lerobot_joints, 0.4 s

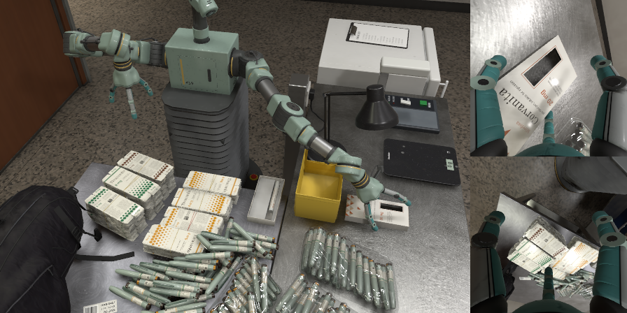R joints 122 32 -87 98 -108 133 113, 428 -140 1080, 0 0 -100, 0 100 0, 142, tips 0 -82 147, 71 41 147, -71 41 147. L joints 91 30 113 35 31 50 28, 502 807 820, 0 66 -75, 1 75 66, 142, tips 0 79 147, 69 -40 147, -69 -39 147. Torso joints 231. Camera 1561 576 1995, -70 -21 -68, -25 97 -3
{"right_j1.pos": 122.2, "right_j2.pos": 31.9, "right_j3.pos": -86.6, "right_j4.pos": 98.4, "right_j5.pos": -108.1, "right_j6.pos": 132.9, "right_j7.pos": 112.6, "right_grip.pos": 100, "right_thumb_x.pos": 0.0, "right_thumb_y.pos": -81.8, "right_thumb_z.pos": 146.7, "right_index_x.pos": 70.7, "right_index_y.pos": 40.8, "right_index_z.pos": 146.7, "right_middle_x.pos": -70.7, "right_middle_y.pos": 40.8, "right_middle_z.pos": 146.7, "left_j1.pos": 91.1, "left_j2.pos": 29.7, "left_j3.pos": 112.5, "left_j4.pos": 34.7, "left_j5.pos": 30.8, "left_j6.pos": 50.4, "left_j7.pos": 27.8, "left_grip.pos": 100, "left_thumb_x.pos": 0.0, "left_thumb_y.pos": 79.3, "left_thumb_z.pos": 147.0, "left_index_x.pos": 68.9, "left_index_y.pos": -39.6, "left_index_z.pos": 146.7, "left_middle_x.pos": -69.2, "left_middle_y.pos": -39.1, "left_middle_z.pos": 146.5, "t1.pos": 230.6}

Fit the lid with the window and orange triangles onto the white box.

{"right_j1.pos": 122.2, "right_j2.pos": 31.8, "right_j3.pos": -86.7, "right_j4.pos": 98.3, "right_j5.pos": -108.1, "right_j6.pos": 132.9, "right_j7.pos": 112.6, "right_grip.pos": 100, "right_thumb_x.pos": 0.0, "right_thumb_y.pos": -81.8, "right_thumb_z.pos": 146.7, "right_index_x.pos": 70.7, "right_index_y.pos": 40.8, "right_index_z.pos": 146.8, "right_middle_x.pos": -70.7, "right_middle_y.pos": 40.8, "right_middle_z.pos": 146.8, "left_j1.pos": 90.8, "left_j2.pos": 29.8, "left_j3.pos": 112.6, "left_j4.pos": 34.5, "left_j5.pos": 31.0, "left_j6.pos": 50.3, "left_j7.pos": 27.9, "left_grip.pos": 88, "left_thumb_x.pos": 0.0, "left_thumb_y.pos": 67.5, "left_thumb_z.pos": 147.0, "left_index_x.pos": 58.1, "left_index_y.pos": -33.6, "left_index_z.pos": 146.8, "left_middle_x.pos": -57.9, "left_middle_y.pos": -33.4, "left_middle_z.pos": 146.5, "t1.pos": 230.6}
